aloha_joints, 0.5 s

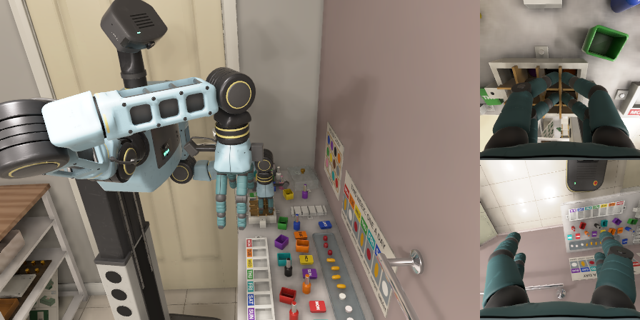R joints -2 122 23 118 -53 91 126, 364 -306 456, 0 0 -100, 0 100 0, 112, tips 19 -66 131, 19 66 131, -19 66 131, -19 -66 131. L joints -7 -5 2 108 -6 -101 93, 371 237 40, 0 3 -100, 13 -99 -3, 0, tips 18 8 130, 19 -8 130, -19 -7 130, -19 8 130. Torso joints 865. Base. Camera 468 -841 831, -15 87 -46, 99 14 -5
[-0.119, -0.089, 0.044, 1.891, -0.113, -1.759, 1.626, 0.00, 0.018, 0.008, 0.130, 0.019, -0.008, 0.130, -0.019, -0.007, 0.130, -0.019, 0.008, 0.130, -0.043, 2.125, 0.406, 2.061, -0.922, 1.584, 2.195, 1.00, 0.019, -0.066, 0.131, 0.019, 0.066, 0.131, -0.019, 0.066, 0.131, -0.019, -0.066, 0.131, 0.865, 0.000, 0.000, 0.000]

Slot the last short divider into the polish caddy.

[-0.120, -0.090, 0.042, 1.891, -0.114, -1.760, 1.627, 0.26, 0.018, 0.022, 0.130, 0.019, -0.023, 0.131, -0.019, -0.022, 0.131, -0.019, 0.022, 0.131, -0.042, 2.125, 0.406, 2.061, -0.922, 1.585, 2.195, 1.00, 0.019, -0.066, 0.131, 0.019, 0.066, 0.131, -0.019, 0.066, 0.131, -0.019, -0.066, 0.131, 0.865, 0.000, 0.000, 0.000]
